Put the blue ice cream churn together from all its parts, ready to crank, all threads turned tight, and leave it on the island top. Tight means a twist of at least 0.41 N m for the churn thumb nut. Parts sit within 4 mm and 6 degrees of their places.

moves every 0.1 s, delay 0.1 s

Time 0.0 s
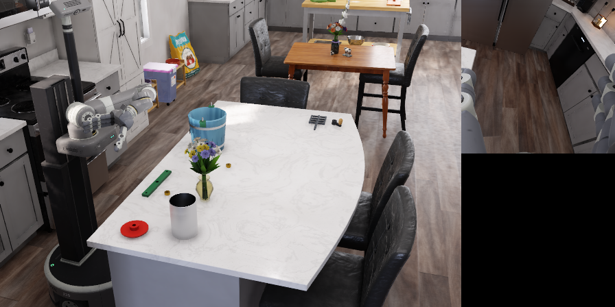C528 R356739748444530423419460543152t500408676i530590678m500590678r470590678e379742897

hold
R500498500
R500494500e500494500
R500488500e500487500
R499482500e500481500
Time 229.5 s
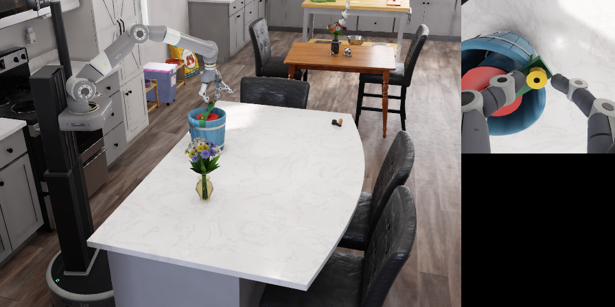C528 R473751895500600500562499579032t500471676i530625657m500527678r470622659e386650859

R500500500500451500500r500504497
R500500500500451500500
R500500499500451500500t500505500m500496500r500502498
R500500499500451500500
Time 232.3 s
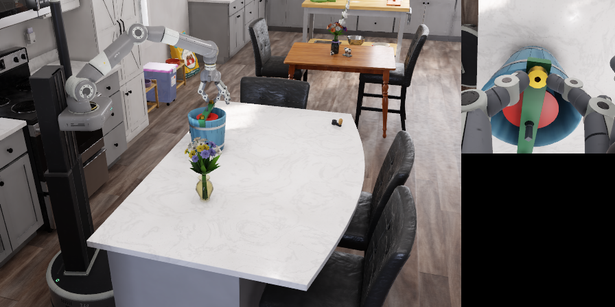C528 R473751894500600500596500472020t500477675i530595676m500520677r470594676e382653868

R501500502500548500500
R501500502500549499500t500505499m500494498
R501500501500548499500t500501500m500500501
R501500501500533500500t500498500m500501500
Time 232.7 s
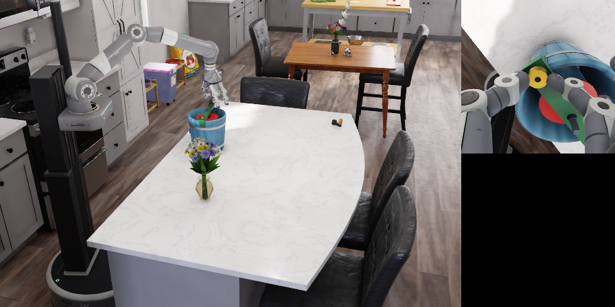C528 R472751894500600500552500414022t500477676i530595676m500522678r470594676e380655874

R500501500500506500500t500497500m500502500
R500501499500480500500t500496500m500503499
R499500499500461500500e502495492
R500499499500452500500t500497500i500508496r500509496
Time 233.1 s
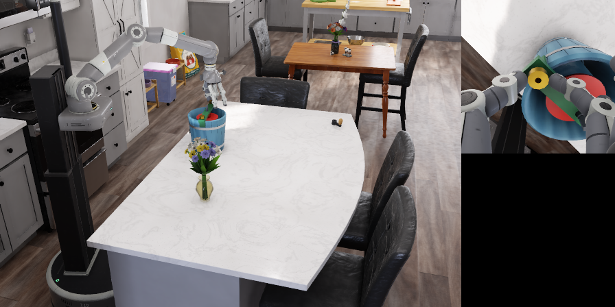C528 R472751894500600500568500427028t500473676i530595676m500525678r470594676e380655872

R500500499500450500500i500519490m500502500r500517491
R500500500501450500500i500520488r500517490
R500500500501451500500i500517488r500516489
R500500499500451500500i500512491r500514490
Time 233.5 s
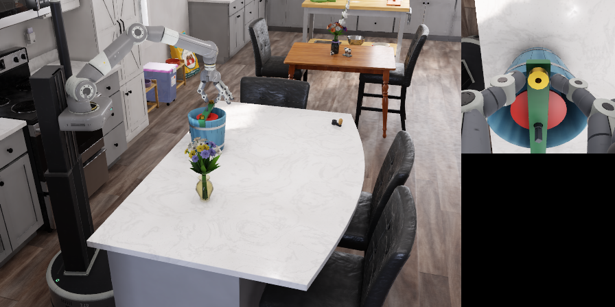C528 R473751894500600500600500495032t500471676i530616664m500527678r470613666e382652866

R500499500500450500500i500508494r500511492
R500499500500450500500i500504496r500506495
R500500499500451500500e504498491
R500500499500451500500i500502498r500501499
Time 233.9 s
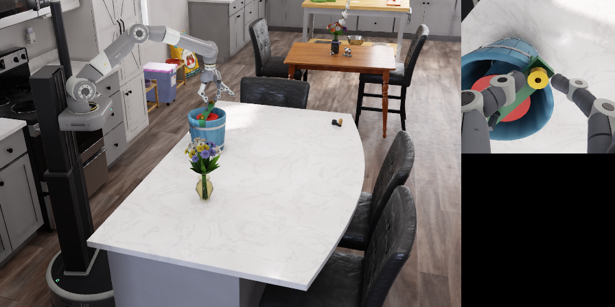C528 R473751894500600501576499565032t500471676i530621660m500527678r470622659e385650861

R500500500500451500500r500504497
R500500500500451500500
R500500499500451500500r500502498
R500500500500450500500
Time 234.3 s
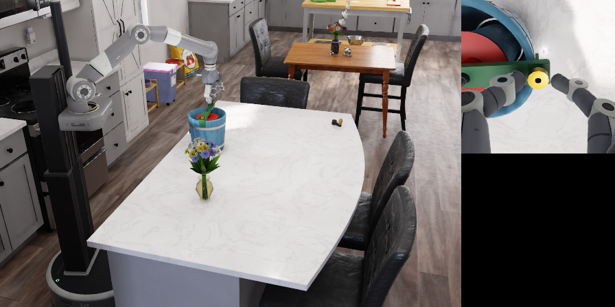C528 R473751894500600501510499599032t500471676i530623659m500527678r470625657e387650856

R500499500500450500500
R500500500500451500500
R500500500500451500500
R500500500500451500500t500505500i500502498m500496500
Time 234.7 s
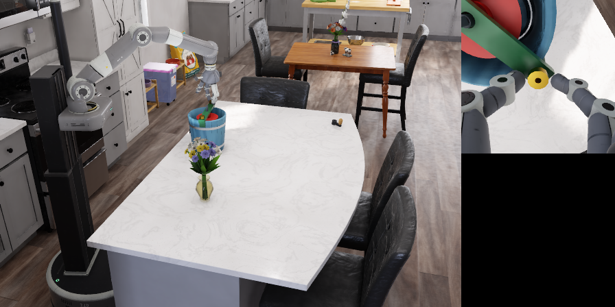C528 R473751894500600500438500579032t500471676i530623659m500527678r470625657e390650851

R500500500500451500500
R500500500500458500500t500505500m500496500
R500500500500470500500t500501500m500496500
R499500500500482500500t500499500m500496500
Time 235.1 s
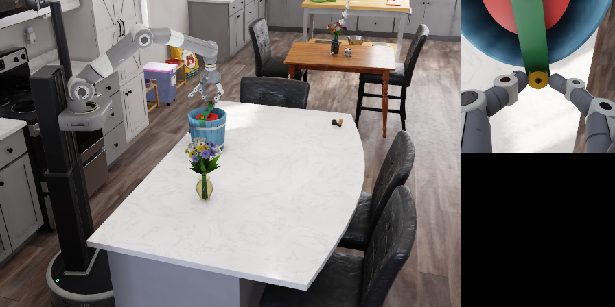C528 R473751894500600500404500528024t500475676i530622659m500523678r470625657e392651847

R499500500500491500500t500502500m500499500e499499502
R500500500500508500500t500506498i500501499m500494498r500496503
R500500500500532500500t500510497i500496503m500489496r500493506
R500500500500547500500t500511496i500493506m500487495r500493506
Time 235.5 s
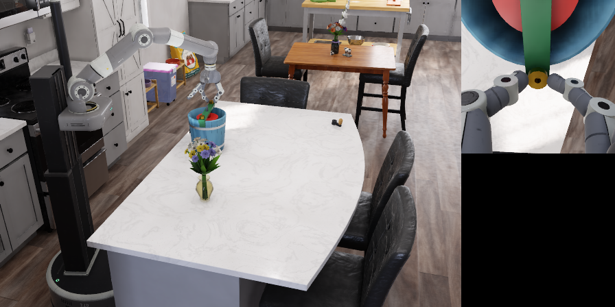C528 R472751894500600500409500541021t500476676i530620662m500521678r470621660e391650848

R500500500500551500500i500492506r500492506
R500499500500552500500t500510497i500494504m500487496r500492506
R500499500500552500500i500495503r500492506
R500499500500552500500i500494504r500492505
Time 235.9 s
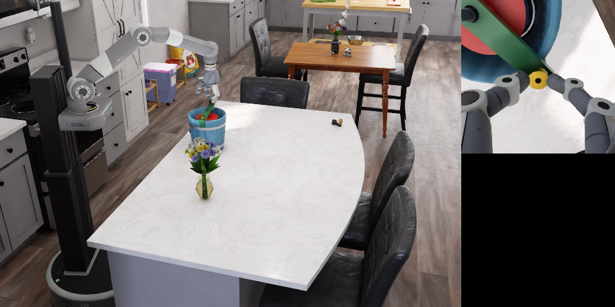C528 R473751894500600500465500594020t500477675i530610669m500521678r470612667e389650853

R499499500500552500500i500493504r500492505
R500500500500553500500i500494504m500486495r500492505
R500500500500554500500i500496502r500492505e493501515
R500499500500554500500i500497502r500493503
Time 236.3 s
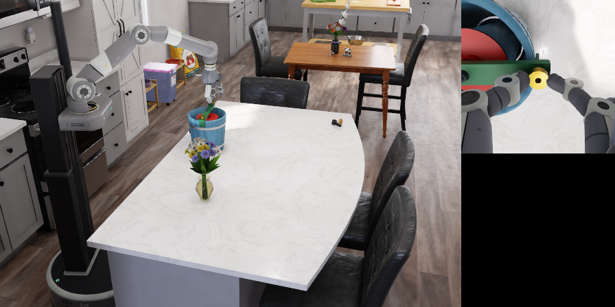C528 R472751894500600500544500590020t500477676i530603673m500521678r470602673e386650858

R500500500500553500500
R500500499500553500500
R500499499500554500500r500497501
R500500500500554500500i500501499
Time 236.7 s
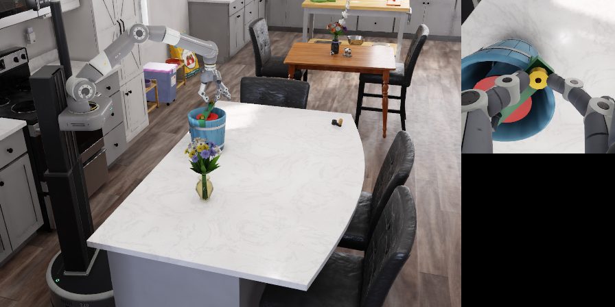C528 R472751894500600500596500528020t500477676i530601674m500521678r470597675e384651864

R500500499500553500500
R500499499500553500500e493506516
R500500500499554500500i500498501
R499500500499554500500t500506498i500498501m500491497
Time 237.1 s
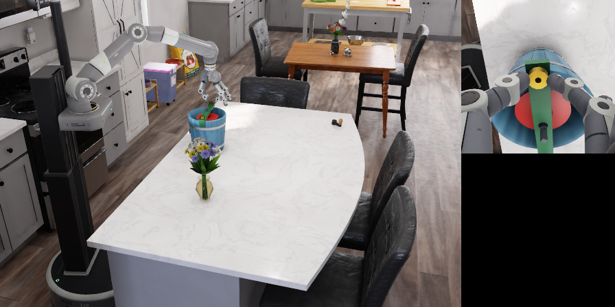C528 R473751894500600500586500449020t500477676i530602673m500521678r470595676e381654870

R499499499500554500500t500501500i500499500m500498500
R500499499500547500500t500499500i500501500m500501500
R500500499500526500500t500498500m500502500
Rt500497500i500501500m500503500
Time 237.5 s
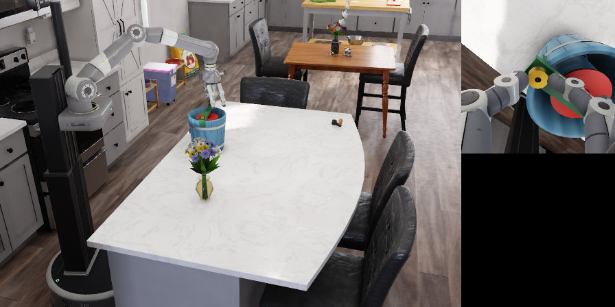C528 R472751894500600500538500408024t500475676i530602674m500523678r470595676e379656875

R500500500500501500500t500496500m500504500
Rm500502500
Ri500505497m500501500r500507497
Ri500513491m500501500r500516492
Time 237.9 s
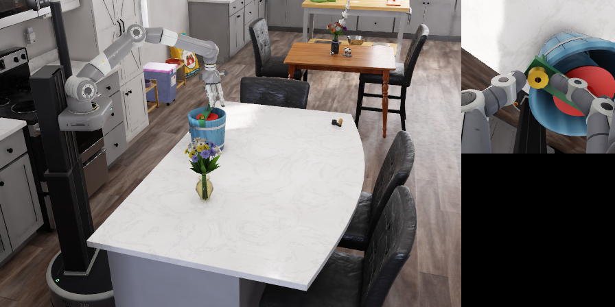C528 R472751894500600500537500407031t500472676i530603673m500526678r470596675e379656875

R500500499500499500500i500515490r500517490
R500501499500494500500t500499500i500514489r500516489
R501502500500486500500i500510491r500514489
R501501501500473500500i500507494
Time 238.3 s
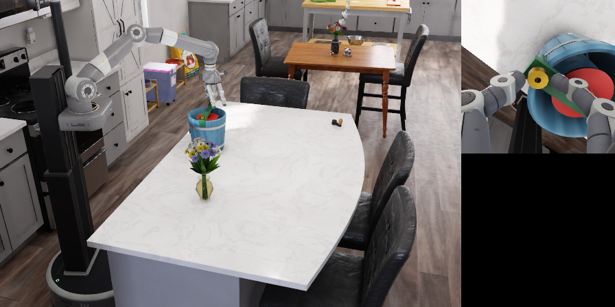C528 R473752894500600500547500412032t500471676i530620661m500527678r470617663e380656874

R500500500500459500500i500505496r500506495
R499499500500452500500r500504498
R500499499500451500500
R500500500501451500500e504495489
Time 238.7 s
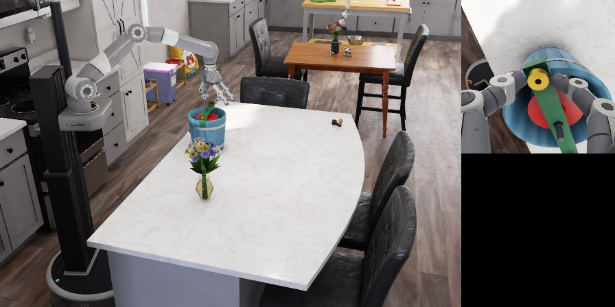C528 R473752894500600499592500461032t500471676i530625657m500527678r470624657e382653869

R500500500501451500500r500501500
R499500500500451500500
R500499499500451500500
R500500500500451500500
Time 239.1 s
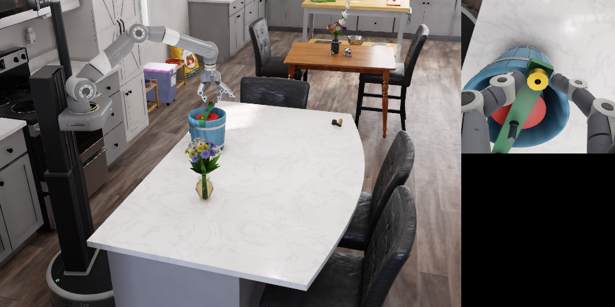C528 R473752895500600500594500535033t500471676i530625657m500527678r470624658e384651863

R500500500500451500500
R500500500500451500500r500502498
R500500499500451500500
R500500499500451500500
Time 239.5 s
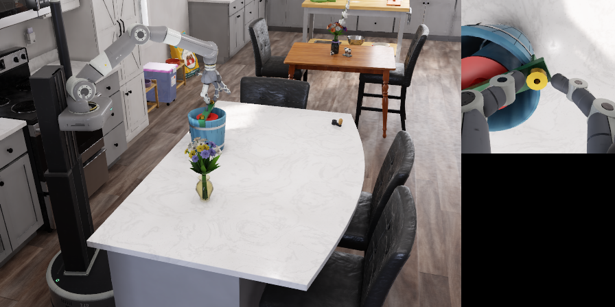C528 R473752895500600500544500590033t500471676i530625657m500527678r470623659e387650858

R500500500500451500500t500503500m500498500r500502498
R500499500500451500500t500506500m500495500
R500499500500452500500m500495500e504501493
R500500500500460500500t500503500m500495500
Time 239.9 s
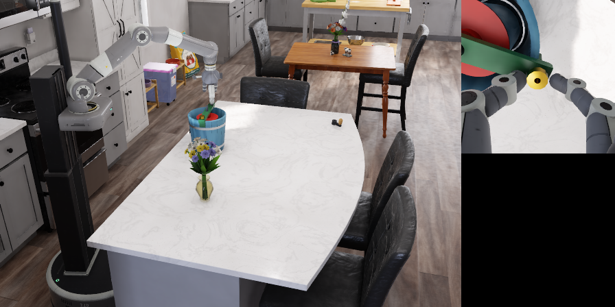C528 R473751894500600500471500596026t500475676i530625657m500524678r470622659e389650853

R500500501500472500500t500502499m500497499
R500500500500485500500t500505498i500497502m500493497r500501499
R500500500500494500500t500509497i500493506m500488496r500497503
R500500499500512500500t500510496i500493506m500486495r500493506
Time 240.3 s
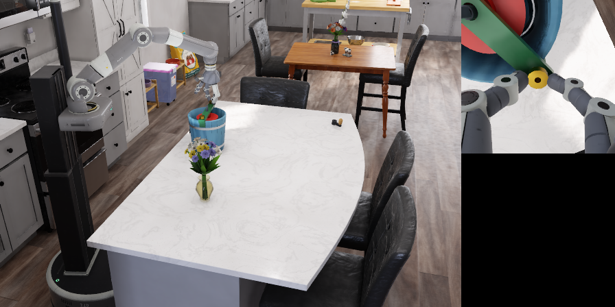C528 R473752895500600500445500584021t500476676i530621660m500521678r470620661e390650852

R500499500500533500500t500510497i500492506r500491507
R499499500500545500500i500492506m500486495r500492506
R499499500500548500500i500492506r500494504
R499499500500547500500i500492505r500495503
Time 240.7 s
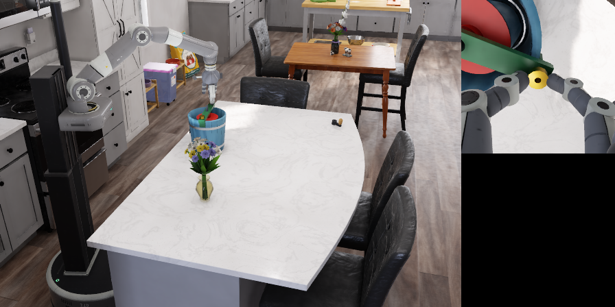C528 R473752894500600500502500600021t500477676i530612667m500521678r470611668e388650855

R499499500500546500500i500492505r500495503
R499499500500533500500i500492505r500494504
R499499501500514500500i500492504r500494504
hold
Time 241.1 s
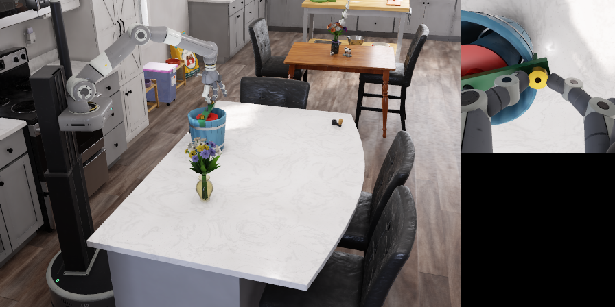C528 R473752894500600500549500587021t500477676i530602673m500521678r470604672e386650858

Ri500496502r500499500
Ri500495502
Rr500500499
Rr500497501
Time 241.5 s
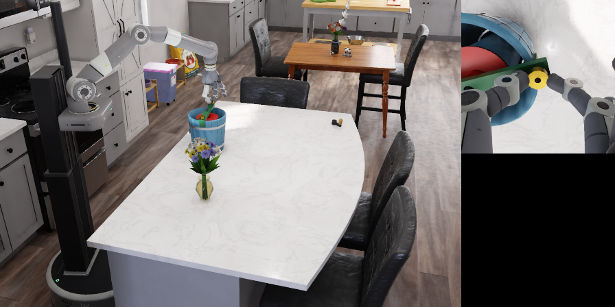C528 R473752894500600500548500587021t500477676i530595676m500521678r470602673e386650858

R500499501500501500500t500513495i500501499m500482493r500496502
R500499501500508500500t500523490i500505498m500467484r500498501
R499499501500516500500t500532484i500504498m500455473r500499501
R499499501500519500500t500533484i500501500m500455473r500498501
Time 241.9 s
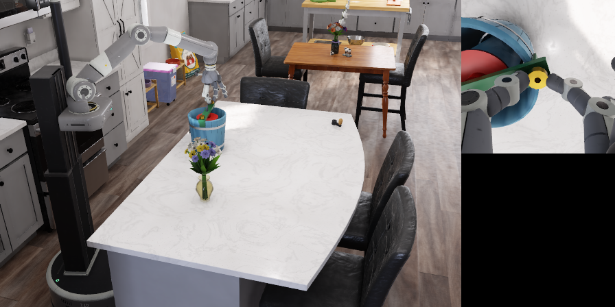C528 R473752894500600500559500581019t500477675i530598675m500519677r470599674e386651859

R499499501500520500500t500533484i500498501m500455473r500497501
R499499501501520500500i500497501
R500499501501520500500i500497501m500454473r500498501e496500508
R500499501500520500500
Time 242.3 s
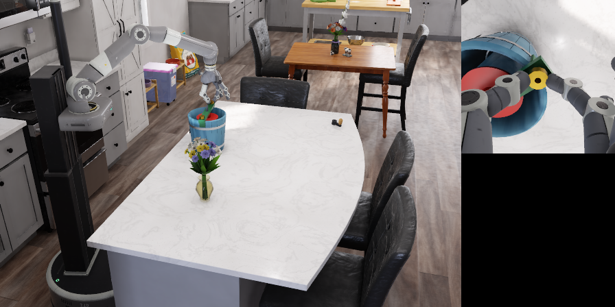C528 R473752894500600501581500559018t500478675i530595676m500520677r470596676e385651861

R500499501500520500500
R500499501500520500500
R500499501500520500500
R500499501500520500500
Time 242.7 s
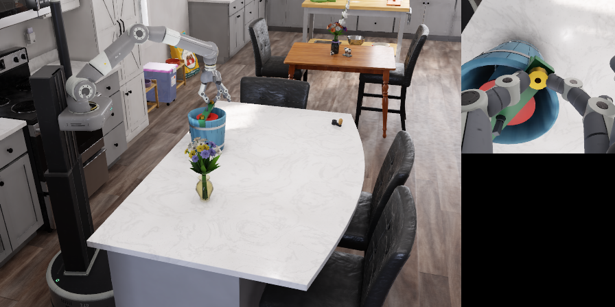C528 R473752894500600500595500532018t500478675i530595676m500520677r470596676e384652864

R500499502500520500500
R500499502500520500500
R500499502500519499500
R500499502500515499500
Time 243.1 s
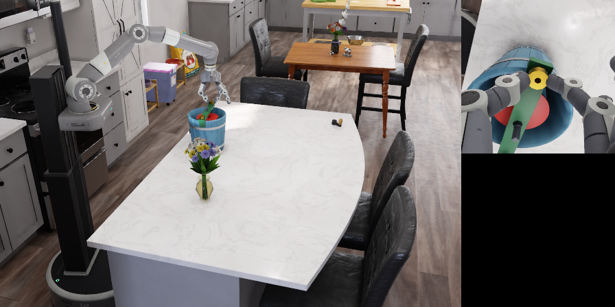C528 R473752894500600500600500503018t500478675i530595676m500520677r470596676e383652866

R500499501500510500500
R500500500500497500500
hold
hold
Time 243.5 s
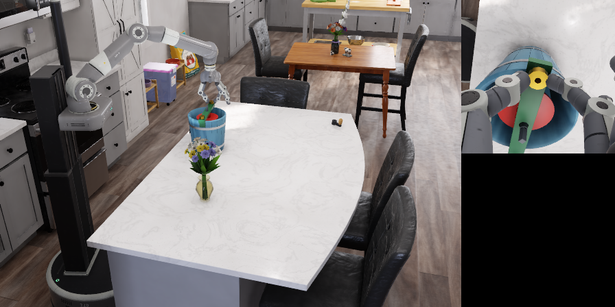C528 R473752894501600500600499502018t500478675i530595676m500520677r470596676e383652866

hold
hold
R500500500500509500500
R500500501500516500500
R500500501500512500500
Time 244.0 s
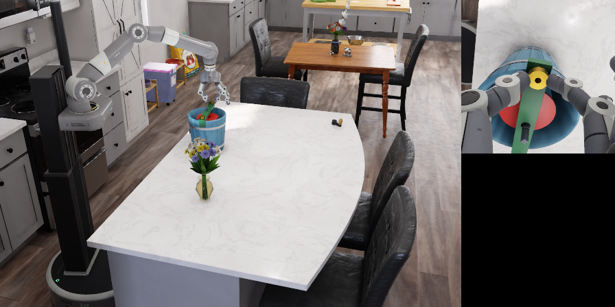C528 R473752894501600500600499490019t500478675i530595676m500520677r470596676e382652867

hold
R500500500500502500500
hold
R500500500500503500500
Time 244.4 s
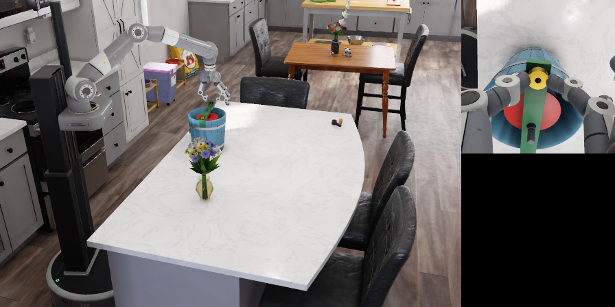C528 R473752894501600500599499487019t500478675i530595676m500520677r470596676e382652867

R500500500500507500500
R500500500500512500500
R500500501500514500500
R500500501500514500500
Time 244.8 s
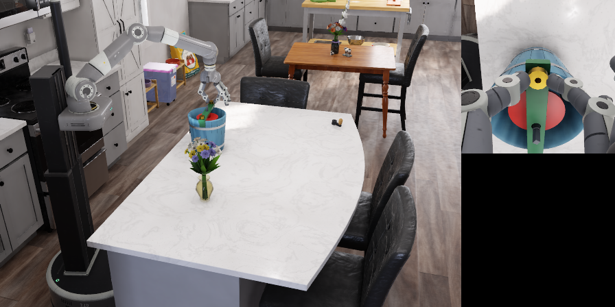C528 R473752894501600500597499474019t500478675i530595676m500520677r470596676e382652868

hold
R500500500500504500500
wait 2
Rt500517493m500474489
Rt500499500m500499500
Rt500499500m500501500
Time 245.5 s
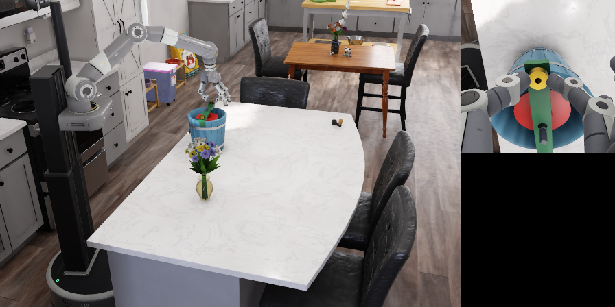C528 R472752894501600500595499468020t500477675i530595676m500521678r470596676e381652868

Rt500498500m500502500
Rt500497500m500502500
Rt500497500m500503500
Rt500497500
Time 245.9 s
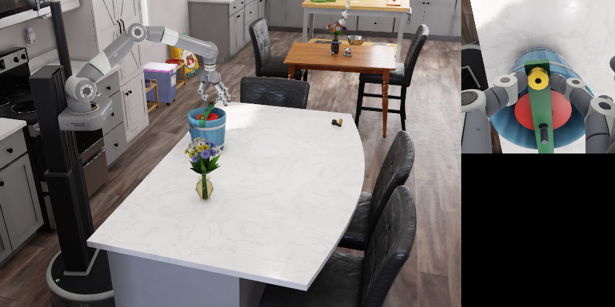C528 R472752894501600500594499467026t500474676i530595676m500524678r470596676e381653869

Ri500508496r500508496
Ri500519490m500501500r500517491
Rt500499500i500520488m500501500r500517490
Ri500518488r500514490
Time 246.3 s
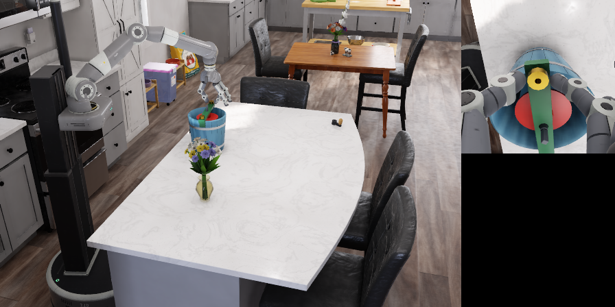C528 R473752894501600500594499467031t500472676i530608670m500526678r470608670e381653869

Ri500512491r500510493
Ri500508494r500511491
hold
Ri500502498
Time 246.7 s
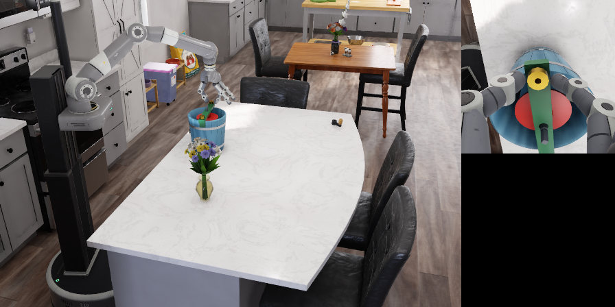C528 R473752894501600500594499467032t500471676i530623659m500527678r470621660e381653869

Rt500498500m500502500
Rr500501499
Ri500503497
hold
R500494500
R500483499
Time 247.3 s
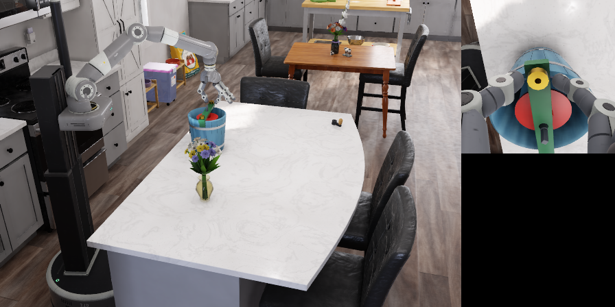C528 R472752894501600500594499467035t500470676i530622659m500528678r470624657e381652868

R498472492501499497500t500495500m500505500
R496467481502496492500
R492466471502494488500
R490469464501492485500
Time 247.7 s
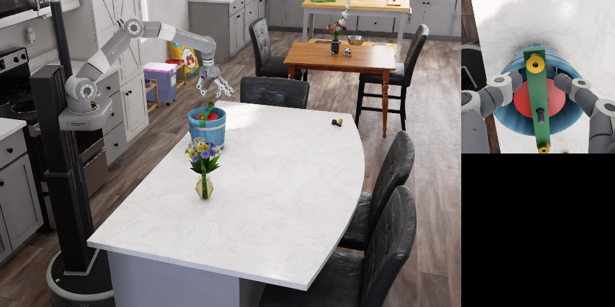C528 R472740889509600502595492470043t500466676i530622659m500532678r470624657e372639863

R491471462501492484500
R491472461501492483500
R491473460500492483500
R490473459499492484500
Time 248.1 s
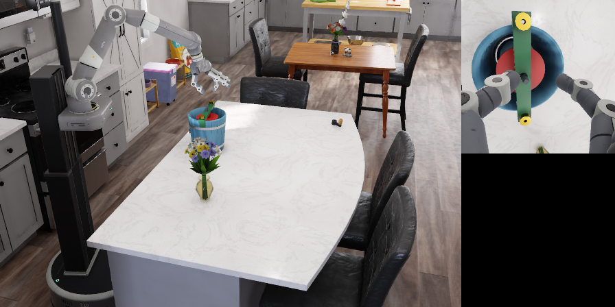C528 R469727872533594507593469482045t500465676i530622659m500533678r470624657e354621848

R490474457497492485500
R490477454496492485500
R490481451494493487500
R490484449492494490500
